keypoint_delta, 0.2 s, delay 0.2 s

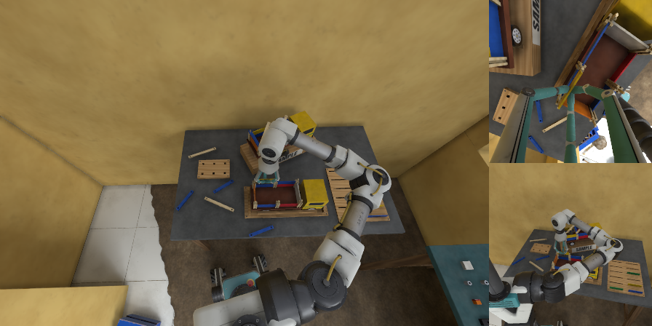R 90 857 398, 0 100 2, 3 2 -100, 0, tips 0 -9 199, 4 3 199, -5 4 199. Base. Camera 1810, 0 87 49, 100 0 0

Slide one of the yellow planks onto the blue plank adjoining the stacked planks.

R501512500499500495499499504t500511496i489492494m512492495
